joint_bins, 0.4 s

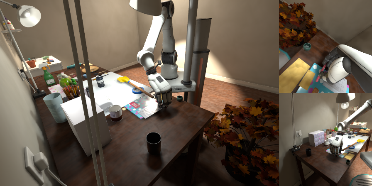R joints -64 8 122 26 54 -112, 162 440 35, 8 -10 -99, -69 71 -13, 33, tips 23 41 176, 31 95 179, 5 95 178, -18 95 173, -39 98 155. Torso joints 364. Camera 213 1148 507, 10 -87 -49, -99 -7 -9

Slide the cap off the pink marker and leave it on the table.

128 134 120 115 150 99 66 127 127 129 128 128 128 128 128 128 128 128 128 128 128 128 128
